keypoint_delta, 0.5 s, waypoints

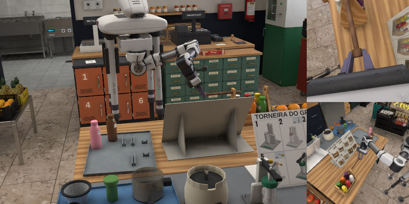R 253 591 1810, 50 86 7, 14 0 -99, 24. Base. Camera 776, -1 33 95, 100 4 0

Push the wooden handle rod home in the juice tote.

R600500515503499475497499523 B500500500
